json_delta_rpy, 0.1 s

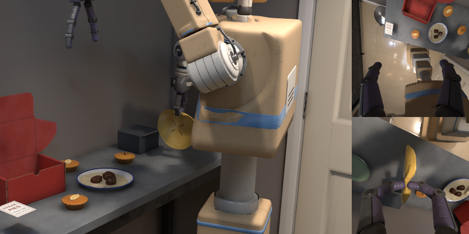R 298 -392 170, 7 1 -100, -3 100 1, 0, tips 0 -17 130, 0 0 130. L 398 153 493, 1 0 -100, 0 -100 0, 126, tips 0 75 146, 0 -74 147. Base. Camera -261 1464 681, 28 -92 -26, -95 -30 3

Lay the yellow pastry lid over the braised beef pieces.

{"right": {"position": {"x": 13.8, "y": 15.5, "z": 2.5}, "rotation": {"roll": 0.1, "pitch": -0.1, "yaw": 0.7}}, "left": {"position": {"x": 0.4, "y": 0.2, "z": -0.1}}}
